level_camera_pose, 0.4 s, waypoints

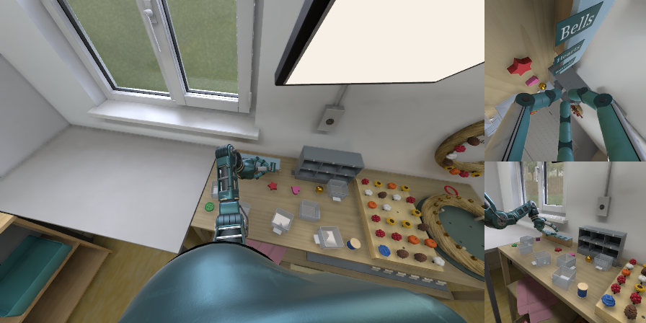R 115 639 471, 85 40 34, 26 -88 39, 13, tips 0 -16 152, 13 7 152, -13 7 152. Base. Camera 765, 0 78 62, 100 0 0
R529660368585540534526412539013t500500500i500500500m500500500 B500500500

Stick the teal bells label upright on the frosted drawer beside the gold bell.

R512662373581539543512416553013t500499500m501500500
